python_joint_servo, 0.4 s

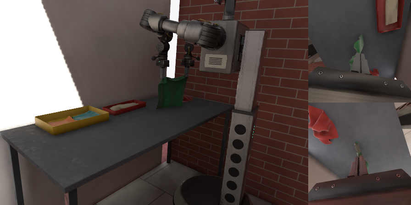R joints 110 28 -111 141 -68 1 140, 364 -190 251, 2 3 -100, -86 51 0, 2. L joints 105 0 -107 97 -69 13 68, 470 -7 248, -1 -4 -100, 86 -50 1, 1. Torso joints 804. Base. Camera -293 1339 448, 50 -83 -25, -85 -53 4
right.servo_j([1.912, 0.491, -1.940, 2.460, -1.192, 0.012, 2.450])
right.gripper.move(0.002)
left.servo_j([1.826, -0.002, -1.870, 1.701, -1.203, 0.222, 1.182])
left.gripper.move(0.001)
torso.move(0.804)
base.move(0.000, 0.000, 0.000)

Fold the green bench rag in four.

right.servo_j([1.996, 0.320, -1.840, 2.419, -1.170, 0.144, 2.623])
right.gripper.move(0.000)
left.servo_j([1.906, 0.163, -1.840, 1.861, -1.233, 0.264, 1.163])
left.gripper.move(0.000)
